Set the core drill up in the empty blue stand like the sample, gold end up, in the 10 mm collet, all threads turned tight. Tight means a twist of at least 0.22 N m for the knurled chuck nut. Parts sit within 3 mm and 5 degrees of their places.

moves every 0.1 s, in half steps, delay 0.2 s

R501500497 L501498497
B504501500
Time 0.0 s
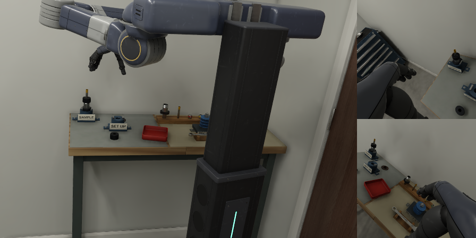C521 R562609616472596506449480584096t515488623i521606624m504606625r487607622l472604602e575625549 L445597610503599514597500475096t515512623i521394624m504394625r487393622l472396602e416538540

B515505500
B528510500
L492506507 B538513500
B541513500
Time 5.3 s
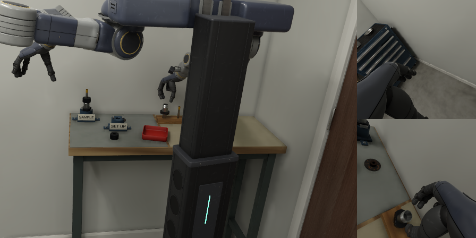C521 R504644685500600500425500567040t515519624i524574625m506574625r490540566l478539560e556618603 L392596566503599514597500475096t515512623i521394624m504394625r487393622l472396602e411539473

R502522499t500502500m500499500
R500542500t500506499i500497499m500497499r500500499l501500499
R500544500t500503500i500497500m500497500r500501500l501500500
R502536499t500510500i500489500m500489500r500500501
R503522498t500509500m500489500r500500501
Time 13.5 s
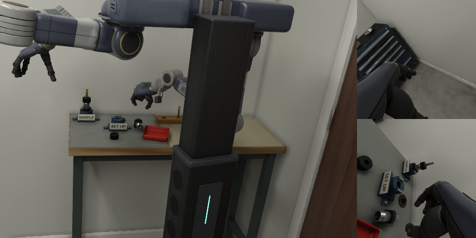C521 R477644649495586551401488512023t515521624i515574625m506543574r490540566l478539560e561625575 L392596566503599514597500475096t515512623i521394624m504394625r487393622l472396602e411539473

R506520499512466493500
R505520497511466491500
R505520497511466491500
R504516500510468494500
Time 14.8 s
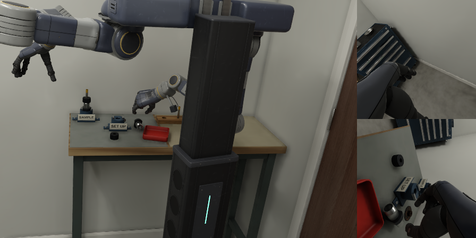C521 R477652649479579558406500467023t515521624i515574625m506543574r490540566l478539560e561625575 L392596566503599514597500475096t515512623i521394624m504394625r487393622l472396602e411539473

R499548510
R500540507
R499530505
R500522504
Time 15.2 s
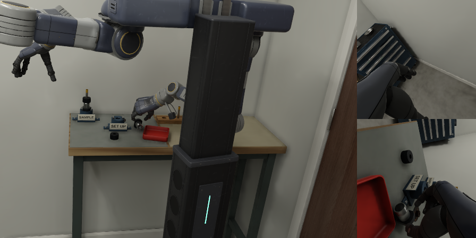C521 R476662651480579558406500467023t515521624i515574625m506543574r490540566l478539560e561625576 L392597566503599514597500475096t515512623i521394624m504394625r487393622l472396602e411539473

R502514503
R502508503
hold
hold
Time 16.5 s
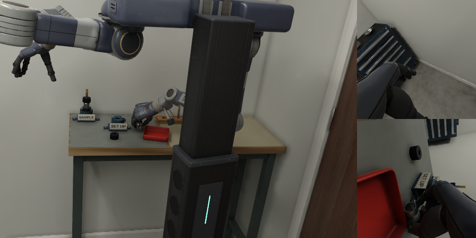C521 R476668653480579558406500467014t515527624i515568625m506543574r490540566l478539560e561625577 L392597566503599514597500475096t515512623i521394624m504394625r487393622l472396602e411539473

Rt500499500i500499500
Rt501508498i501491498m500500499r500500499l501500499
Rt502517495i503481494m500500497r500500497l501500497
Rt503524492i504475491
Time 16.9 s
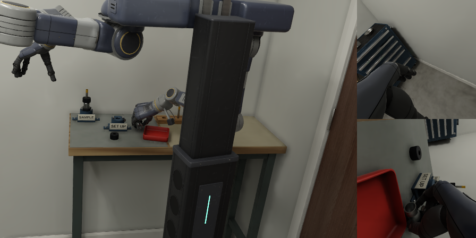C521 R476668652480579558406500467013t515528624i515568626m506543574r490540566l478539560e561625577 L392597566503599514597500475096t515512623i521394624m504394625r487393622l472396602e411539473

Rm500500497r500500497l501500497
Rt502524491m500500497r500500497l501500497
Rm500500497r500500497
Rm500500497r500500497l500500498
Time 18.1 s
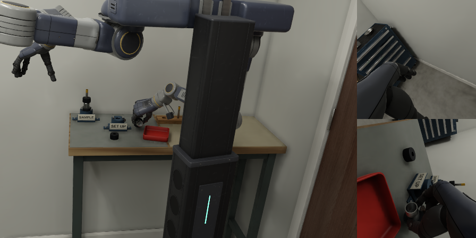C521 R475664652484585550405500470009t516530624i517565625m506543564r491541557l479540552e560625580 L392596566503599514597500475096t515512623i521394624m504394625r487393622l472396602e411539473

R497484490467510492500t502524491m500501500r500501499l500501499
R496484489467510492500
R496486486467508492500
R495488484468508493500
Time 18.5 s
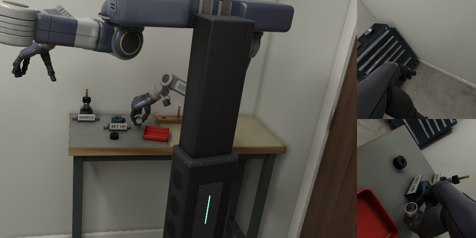C521 R475662650494596528403500477010t516530624i517565625m506545563r490542556l478542551e557623590 L392597566503599514597500475096t515512623i521394624m504394625r487393622l472396602e411539473

R495488484469510495500
R497488483467510496500
R496490481466508494500
R496490481467508496500
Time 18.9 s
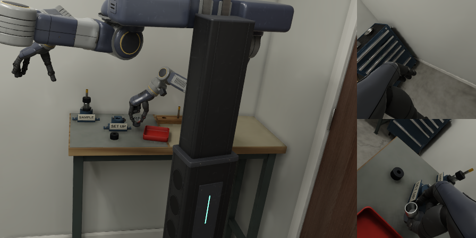C521 R473659646500600503401500484010t516530624i517565625m506545563r490542556l478542551e553620597 L392597566503599514597500475096t515512623i521394624m504394625r487393622l472396602e411539473

R496490481467510496500e491486524
R496492481466510497500
R497494483467510499500
R497494483467510499500
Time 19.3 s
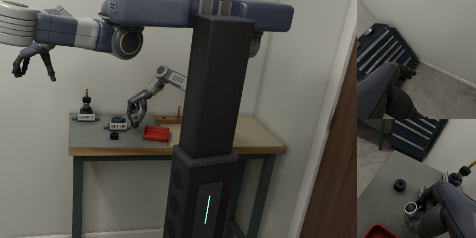C521 R472658640502597477400500491010t515530624i517565625m506545563r490542556l478542551e550617603 L392596566503599514597500475096t515512623i521394624m504394625r487393622l472396602e411539473

R498494485467508499500
R499496487467508499500
R499498487467510499500
R500498488468510501500
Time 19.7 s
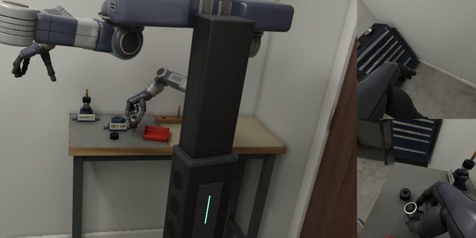C521 R471657636501588452400500498010t515530624i517565625m506545563r490542556l478542551e548615606 L392597566503599514597500475096t515512623i521394624m504394625r487393622l472396602e411539473

R500498493469510502500
R501500495466510502500t505524491r500501500
R503502498466508502500
R503500501476506503500
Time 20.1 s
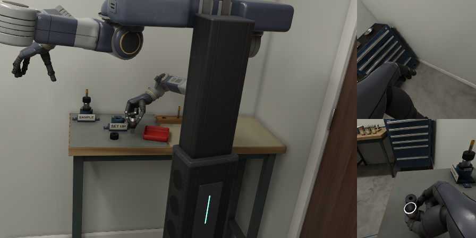C521 R470657633496573432400500506010t515530624i517565625m506545563r490542556l478542551e545613608 L392597566503599514597500475096t515512623i521394624m504394625r487393622l472396602e411539473

R503498501489504502500
R503498498
hold
hold
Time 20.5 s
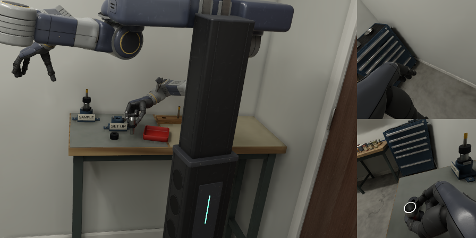C521 R470657633492561422400500510010t516530624i516565625m506545563r490543556l478542550e543611611 L392597566503599514597500475096t515512623i521394624m504394625r487393622l472396602e412539473

R502500499
R502504499499500503500
R503506501
R504508500499500503500
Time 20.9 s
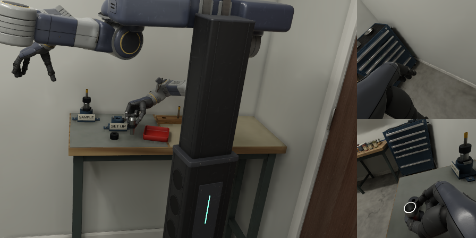C521 R470657633492562422400500510010t516530624i516565625m506545563r490543556l478542550e543611611 L392597566503599514597500475096t515512623i521394624m504394625r487393622l472396602e412539473

R503506498499500503500
R502504499
R503504501
R503504501
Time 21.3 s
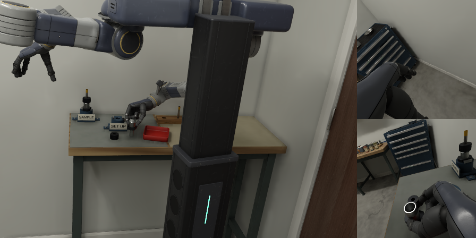C521 R470659633491561421400498510010t516530624i516565625m506545563r490543556l478542550e542610611 L392597566503599514597500475096t515512623i521394624m504394625r487393622l472396602e412539473

R502502499
hold
hold
hold
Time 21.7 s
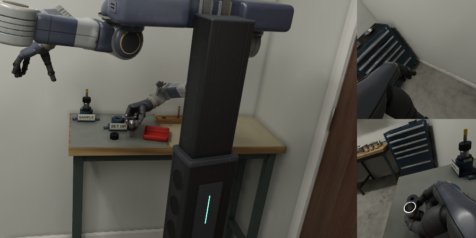C521 R470660633491561421400498510010t516530624i516565625m506545563r490543556l478542550e542610612 L392597566503599514597500475096t515512623i521394624m504394625r487393622l472396602e412539473

hold
hold
R505500497
hold
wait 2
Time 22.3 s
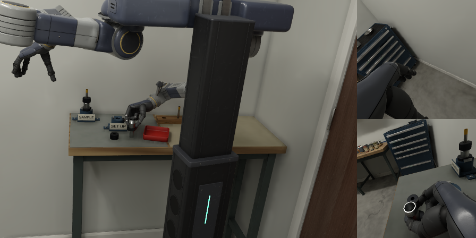C521 R470660633491561421401498510010t517530624i517565625m506545563r490543556l478542550e542610612 L392597566503599514597500475096t515512623i521394624m504394625r487393622l472396602e411539473

Rt501512497i501488497
Rt499500500i500499500
R502500499t499498500i500501500
Rt499498500i500503500
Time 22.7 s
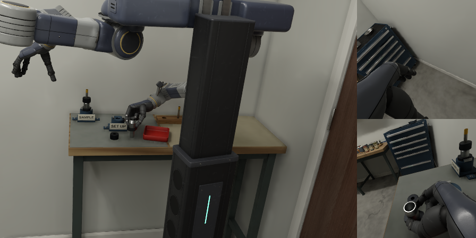C521 R470660633491561421401498510011t517529624i516566625m506545563r490543556l478542550e542610612 L392597566503599514597500475096t515512623i521394624m504394625r487393622l472396602e411539473

Rt500497500i500504500
Rt500492500i500508500m500499503r500499502l500499501
Rt499487500i500509500m500499507r500498504l501498505
Rt498490500i499507500m500498507r500499503l500499504
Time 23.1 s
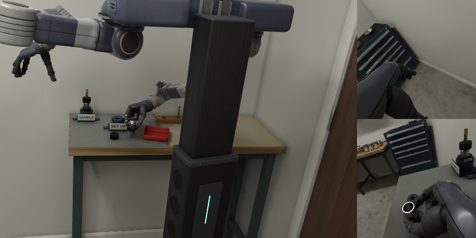C521 R470661633491561421400498510017t517525624i516569625m506545563r490543556l478542551e542610612 L392597566503599514597500475096t515512623i521394624m504394625r487393622l472396602e411539473

Rt499495500i499504500m500500506r500499506l501498504
Rm500500505l500499504
Rr500499505l501499504
Rr500500502l500500503
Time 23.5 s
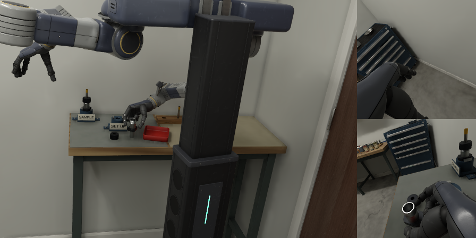C521 R470661633491561421400498510031t516515624i516578626m506543571r490541562l479539556e542610612 L392597566503599514597500475096t515512623i521394624m504394625r487393622l472396602e411539473

Rr500500502
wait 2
R503486505
R504472511
R505458516
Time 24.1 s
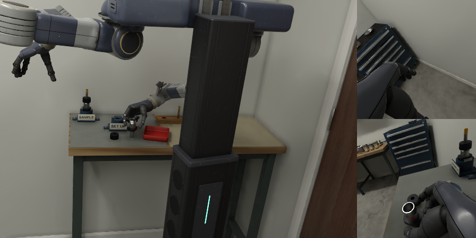C521 R470661633491561421400498510031t516515624i515578625m506543574r490540566l478539559e542610612 L392597566503599514597500475096t515512623i521394624m504394625r487393622l472396602e411539473

R504446514
R503440510
R504440507
R504446507
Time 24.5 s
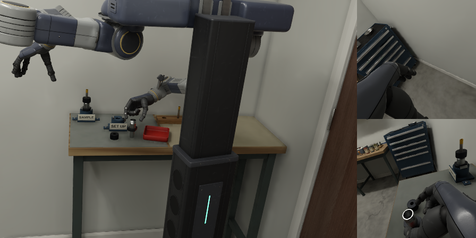C521 R470652636491561421401498510031t516515624i515578625m506543574r490540566l478539559e543610613 L392597566503599514597500475096t515512623i521394624m504394625r487393622l472396602e411539473

R503454505
R504472502
hold
Rt499501500
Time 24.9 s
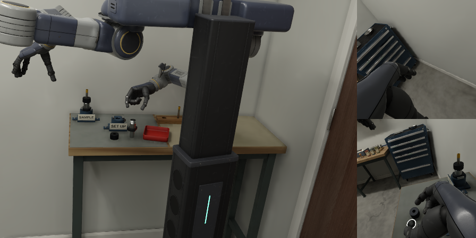C521 R471640638491561421401498510031t516515624i515578625m506543574r490540566l478539559e543609613 L392597566503599514597500475096t515512623i521394624m504394625r487393622l472396602e411539473

hold
hold
Rt500497501i500504501m500500505
Rt500489501i503514501m499505523
Rt500480500i505519500m499528544
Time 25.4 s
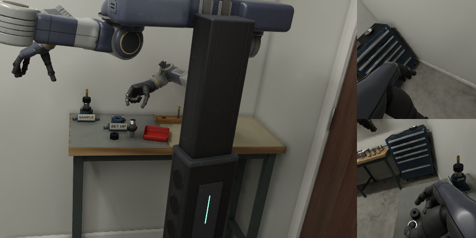C521 R471639638491561421400498510030t515515624i515578626m506543574r490540566l478539559e543609613 L392597566503599514597500475096t515512623i521394624m504394625r487393622l472396602e411539473

Rt500477498i506522498m500552543
Rt500483498i506515498m501555526
Rm502534506
Rm501516500
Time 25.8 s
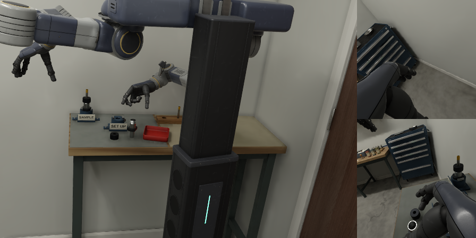C521 R471639638491561421400498510083t515493624i521602625m505580623r490540566l478539559e543609613 L392597566503599514597500475096t515512623i521394624m504394625r487393622l472396602e411539473

hold
hold
hold
hold
hold
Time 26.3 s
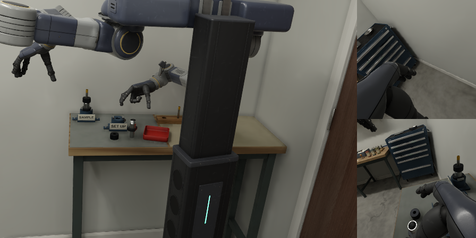C521 R471639638491561421400498510096t515488623i524606624m506606625r490540566l478539559e543609613 L392597566503599514597500475096t515512623i521394624m504394625r487393622l472396602e411539473

hold
R501500495511508496500t500513501i500489501m500493500
R503502489524516490500t500517501i500485501m500488500
R503502486528518488500t500515501i500486501m500488500
R503502486528518488500t500513500i500488500m500488500
R502502487528518488500t500514500i500488500m500488500
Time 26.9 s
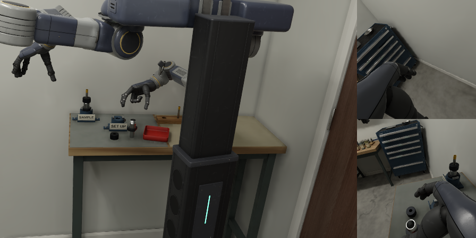C521 R471640637489570430402502517078t515502624i524593625m506597625r490540566l478539559e546613609 L392597566504599514597500475096t515512623i521394624m504394625r487393622l472396602e411539473

R502504487526518489500t500513500i500489500m500488500
R502504487526518489500t500504500i500494500m500488500
R500504488528518488500t500502500i500495500m500495500
R499506487528518488500t500502500i500496500m500495500
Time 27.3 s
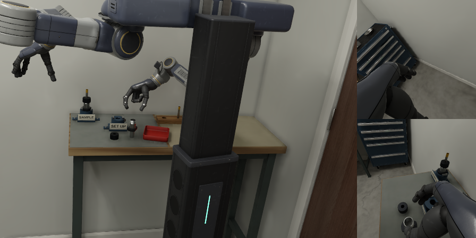C521 R470641635487584448405505532049t515517624i524579626m506582626r490540566l478539559e550618600 L392597566503599514597500475096t515512623i521394624m504394625r487393622l472396602e411539473

R501506486528518488500m500499500
R502506487528518488500t501511498i499494499m500494498r500500498l501500498
R501506490527518486500t500502500i500498500m500498500r499500500l501500500
R501508490527518486500t500499500i500501500r500500501l500500501
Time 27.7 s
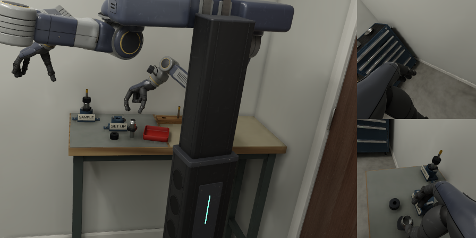C521 R470643633490594469412506546042t515519624i524575626m506576625r490540566l478539559e553622592 L392597566503599514597500475096t515512623i521394624m504394625r487393622l472396602e411539473

R499508491528518488500r500500501
R500510493528518488500
R502508492526518489500
R502504496516510495500
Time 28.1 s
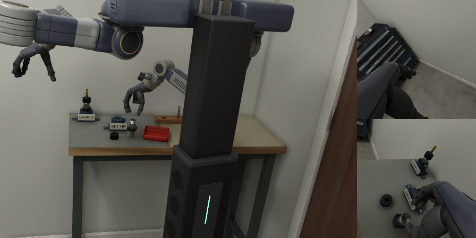C521 R470645632496599490420503559039t515520624i524574625m506574625r490540566l478539560e555623586 L392597566503599514597500475096t515512623i521394624m504394625r487393622l472396602e411539473

hold
R503500501
R503500501500500500500
R503502498
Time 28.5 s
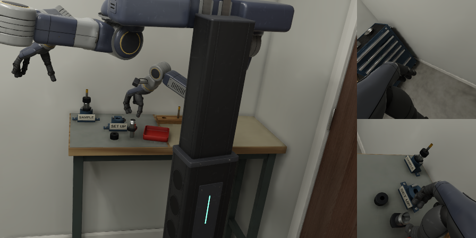C521 R470646632500600500424500565040t515520624i524575625m506575625r490540566l478539560e555624583 L392596566503599514597500475096t515512623i521394624m504394625r487393622l472396602e411539473

R503520493t500505499i500497499m500497499l501500499
R504540491t500503500i500497500m500496500l501500500
R506544494t500510500i500489500m500488500
R503536498t500509501i500490501
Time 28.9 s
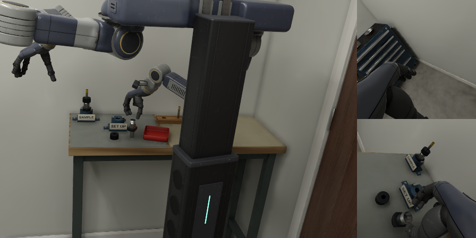C521 R470650631500600500424500565036t515522624i524573625m506573625r490540566l479539559e556624582 L392597566503599514597500475096t515512623i521394624m504394625r487393622l472396602e411539473

R503522501t500502500i500499500m500499499
R502508499t501508498i499498499m500497498r500500498l500500498
Rt501515495i499495497m500494497r500500497
R502500499t501516495i499492498m499492498r500500497l501500497
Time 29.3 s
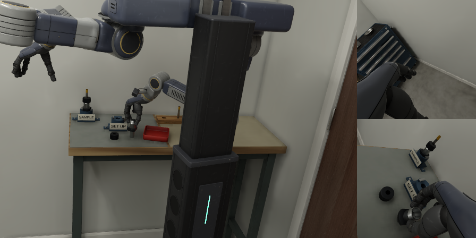C521 R470656631500600500424500565023t515527624i524566626m506566625r490540566l479539560e558625579 L392596566503599514597500475096t515512623i521394624m504394625r487393622l472396602e411539473

Rt501516495i499491498m499491497r500500497
Rr500500497l501500497
R503496498t501517495m500491497r500500497
R504480500r500500497l500500498
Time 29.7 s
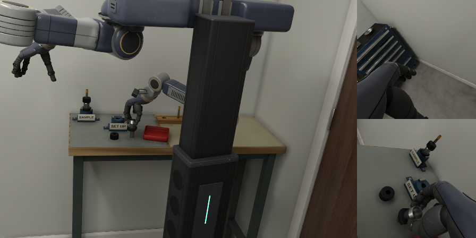C521 R470656631500600500424500565019t515530623i523565625m506564625r490540562l480539556e558625579 L392596566503599514597500475096t515512623i521394624m504394625r487393622l472396602e411539473

R501460502500498500500t502518494i499491497r500500497l500500498
R495434508500486500500m500490496l500500498
R488422514500474500500r500501498l500501498e477490556
R472434531500468500500e468482575
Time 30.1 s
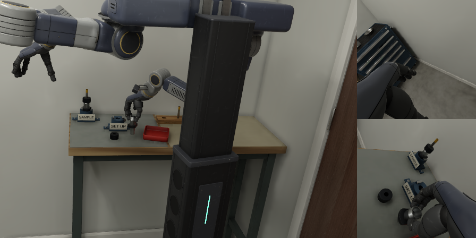C521 R470651631500600500422500563019t515531624i524565625m506564625r491540559l479539553e557625580 L392597566503599514597500475096t515512623i521394624m504394625r487393622l472396602e411539473

R456458547500464500500e461472584
R447482560500462500500t501518494r499501499l500501499
R445500561501466502500
R454506551499476503500
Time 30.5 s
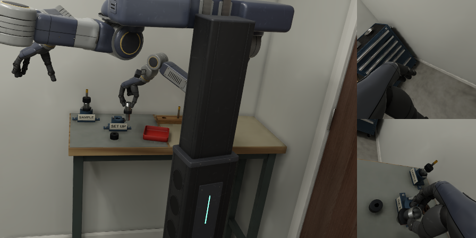C521 R462639639501600500409500541019t516530624i524564625m506564625r491541557l479540552e550621595 L392596566503599514597500475096t515512623i521394624m504394625r487393622l472396602e411539473

R465504539499484503500r500501499l500501500
R482502520501492502500
hold
R503498498
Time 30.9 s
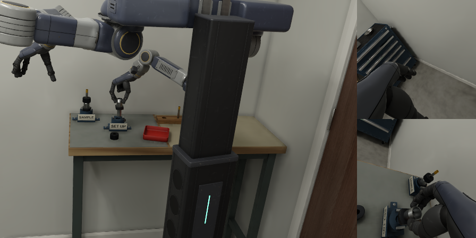C521 R452641650500600500403500525019t515530624i524564625m506564625r490542556l478541551e542613608 L392597566503599514597500475096t515512623i521394624m504394625r487393622l472396602e412539473

hold
R502498499500502500500
R502500499500508500500
R502500499500512500500
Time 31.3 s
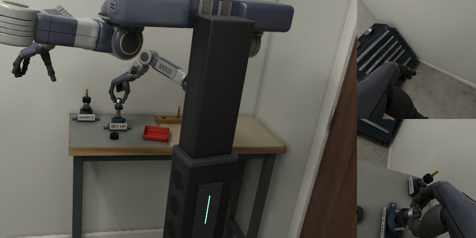C521 R452641650500600500403500525019t515530624i524564625m506564625r490542556l478542551e542612609 L392596566503599514597500475096t515512623i521394624m504394625r487393622l472396602e412539473

R503504498
R503506498
R503508498
R502508499
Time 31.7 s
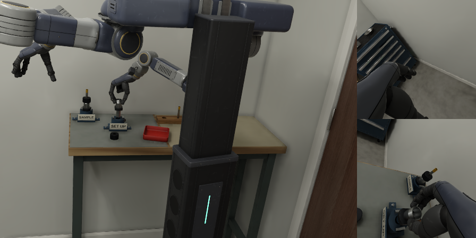C521 R452642650500600500405500530019t515530624i524564625m506564625r490542556l478542551e542613608 L392597566503599514597500475096t515512623i521394624m504394625r487393622l472396602e412539473

R502508499
R503506498
R503506498
R503508498
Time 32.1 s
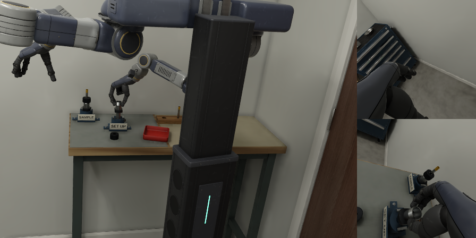C521 R452645650500600500405500530019t515530624i524564625m506564625r490542556l478542551e542613607 L392597566503599514597500475096t515512623i521394624m504394625r487393622l472396602e411539473

R502508499
R502508499
R503506498
R503506498
